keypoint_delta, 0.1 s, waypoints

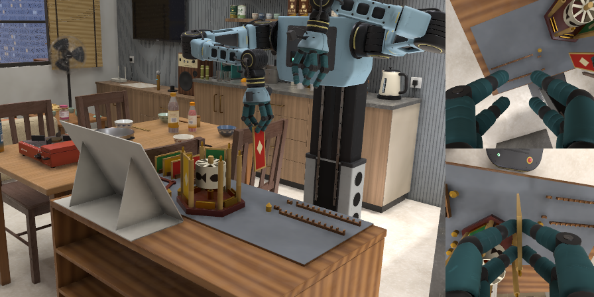R 122 347 1586, 9 99 -8, 82 -12 -57, 0, tips 19 -8 130, 19 7 131, -19 7 130, -19 -8 130. L 236 168 1386, -16 98 -8, -45 0 89, 24, tips 19 20 131, 19 -20 131, -19 -20 131, -19 20 131. Base. Camera 590, 0 25 97, 100 -2 0

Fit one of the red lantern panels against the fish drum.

R524485448513500492510498490t500523487i500467476m500468477r500532478 L501500501500500495495500503t500499500i500501500m500501500r500500500 B500500500
